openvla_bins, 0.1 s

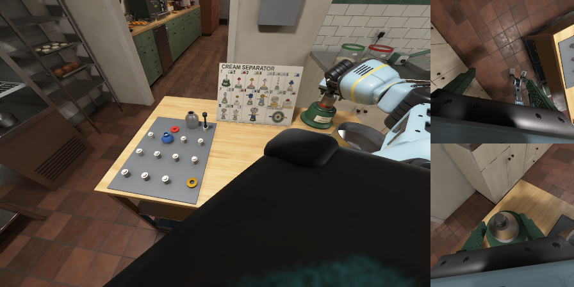R 591 -246 728, 54 13 83, 66 54 -51, 72. L -568 176 135, 0 67 74, 77 -48 43, 110. Base. Head -40 48. Camera 1378, 0 -67 -74

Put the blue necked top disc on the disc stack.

128 119 118 128 128 128 167 128 128 128 128 128 128 255 128 128 128 128 128
